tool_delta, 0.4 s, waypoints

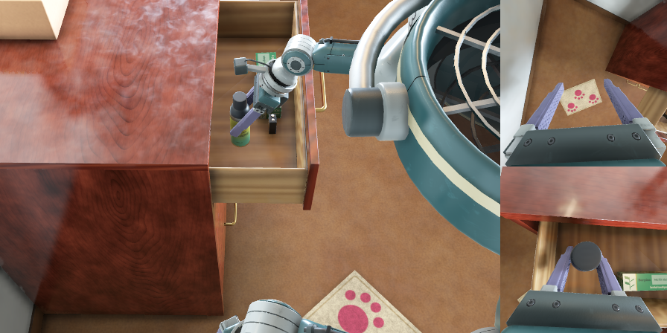R -26 893 732, -52 86 2, 4 0 100, 41. L -21 777 187, -19 98 6, -44 -14 89, 80. Camera 1044, 0 82 57, 100 0 0

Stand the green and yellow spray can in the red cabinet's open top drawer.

R489499517500500500495 L500500500
